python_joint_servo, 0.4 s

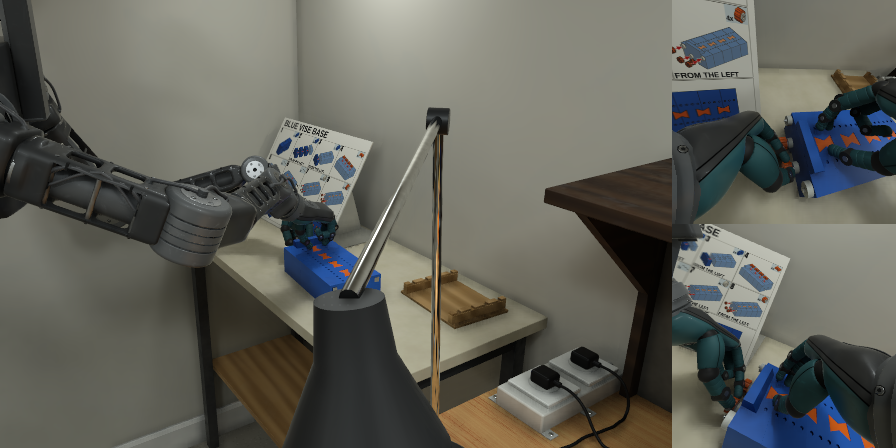R joints 65 19 -86 83 26 -47 75, 635 66 78, 15 28 -95, 96 20 21, 20, tips 15 29 123, 24 64 125, 6 64 125, -10 40 66. L joints 23 12 -12 84 39 -75 41, 607 127 34, -17 -69 -71, -91 -16 38, 1, tips 17 -34 123, 17 -56 123, 6 -43 69, -10 -41 61. Torso joints 427. Base. Camera 271 -1178 595, 29 89 -34, 95 -31 0
right.servo_j([1.135, 0.331, -1.495, 1.441, 0.458, -0.816, 1.303])
right.gripper.move(0.020)
right.move_thumb(0.015, 0.029, 0.123)
right.move_index(0.024, 0.064, 0.125)
right.move_middle(0.006, 0.064, 0.125)
right.move_ring(-0.010, 0.040, 0.066)
left.servo_j([0.408, 0.212, -0.210, 1.469, 0.677, -1.302, 0.724])
left.gripper.move(0.001)
left.move_thumb(0.017, -0.034, 0.123)
left.move_index(0.017, -0.056, 0.123)
left.move_middle(0.006, -0.043, 0.069)
left.move_ring(-0.010, -0.041, 0.061)
torso.move(0.427)
base.move(0.000, 0.000, 0.000)

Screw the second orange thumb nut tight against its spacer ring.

right.servo_j([1.112, 0.336, -1.505, 1.443, 0.431, -0.811, 1.319])
right.gripper.move(0.036)
right.move_thumb(0.012, 0.014, 0.126)
right.move_middle(0.006, 0.065, 0.125)
right.move_ring(-0.010, 0.040, 0.065)
left.servo_j([0.401, 0.213, -0.213, 1.474, 0.678, -1.316, 0.728])
left.gripper.move(0.004)
left.move_thumb(0.015, -0.033, 0.123)
left.move_index(0.016, -0.061, 0.124)
left.move_middle(0.006, -0.044, 0.069)
left.move_ring(-0.010, -0.041, 0.062)
torso.move(0.426)
